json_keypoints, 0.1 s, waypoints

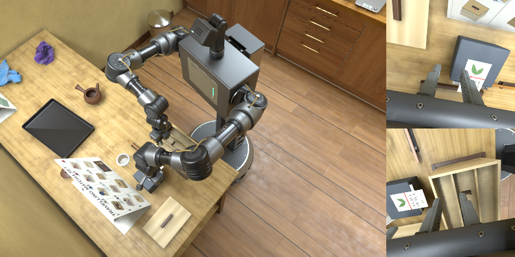R 415 25 185, 0 0 -100, -98 -20 0, 32. L 568 154 142, 0 0 -100, 16 -99 0, 36. Base. Camera 630 631 1453, -26 -39 -88, -78 62 -5
{"right": {"points": [414.5, 25.2, 304.6, 440.2, 30.6, 184.6, 388.8, 20.3, 184.6]}, "left": {"points": [568.3, 153.9, 262.0, 572.8, 125.8, 142.1, 563.9, 181.2, 141.9]}, "base": [0.0, 0.0, 0.000]}

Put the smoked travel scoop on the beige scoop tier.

{"right": {"points": [451.1, -18.6, 300.7, 477.0, -13.9, 180.7, 425.5, -23.9, 180.6]}, "left": {"points": [567.7, 154.1, 261.2, 572.8, 126.3, 141.2, 563.9, 181.7, 141.1]}, "base": [0.0, 0.0, 0.001]}
